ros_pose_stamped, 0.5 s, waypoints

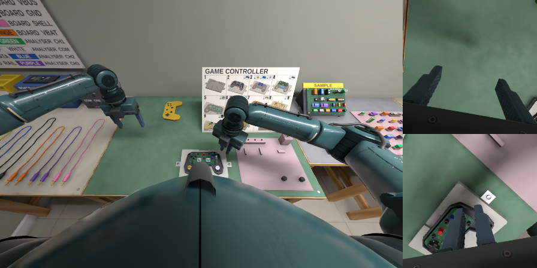R 391 -99 75, 0 0 -100, -62 -79 0, 15. L 492 294 116, 0 0 -100, 7 -100 0, 80. Base. Head 0 52. Camera 105 0 535, 62 0 -78, -1 -100 0
right_pose: {position: {x: 0.3907, y: -0.0988, z: 0.0754}, orientation: {x: -0.945, y: 0.326, z: 0.001, w: 0.002}}
right_gripper: {position: 0.0149}
left_pose: {position: {x: 0.4917, y: 0.2941, z: 0.1157}, orientation: {x: 0.999, y: 0.036, z: -0.002, w: 0.001}}
left_gripper: {position: 0.0802}
base: {forward: 0.0000, left: 0.0000, turn_left: 0.000}
head: {pan: -0.006, tilt: 0.900}

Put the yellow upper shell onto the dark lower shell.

right_pose: {position: {x: 0.3825, y: -0.1201, z: 0.0859}, orientation: {x: -0.945, y: 0.326, z: 0.002, w: 0.001}}
left_pose: {position: {x: 0.5812, y: 0.3710, z: 0.0895}, orientation: {x: 0.990, y: 0.141, z: 0.002, w: 0.001}}
